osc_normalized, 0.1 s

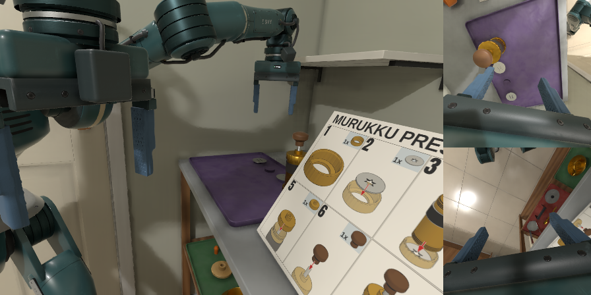R 416 15 230, 0 0 -100, 0 100 0, 110. L 393 536 244, 0 1 -100, -92 -38 0, 79. Camera 628 -105 330, -50 82 -28, 85 53 3

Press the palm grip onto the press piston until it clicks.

done
